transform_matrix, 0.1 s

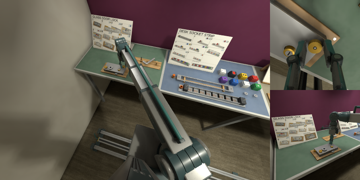R 624 478 939, 0 0 -100, 63 -78 0, 31. Camera 19 189 1642, 48 14 -86, 29 -96 0
matrix: 0.779 0.627 0.000 0.624 0.627 -0.779 0.000 0.478 0.000 0.000 -1.000 0.939; gripper: 0.031

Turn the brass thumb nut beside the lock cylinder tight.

matrix: 0.308 0.952 0.000 0.624 0.952 -0.308 0.000 0.478 0.000 0.000 -1.000 0.939
